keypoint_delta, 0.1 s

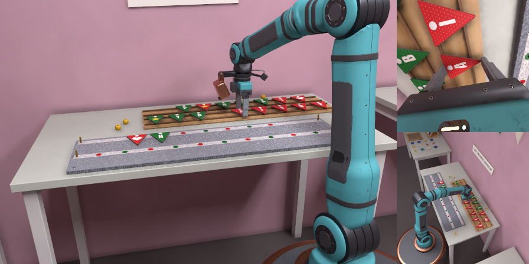R 160 470 1380, 0 100 0, 17 0 -98, 82. Camera 499, -1 38 93, 100 3 0

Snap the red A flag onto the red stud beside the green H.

R500491500501500490498501509
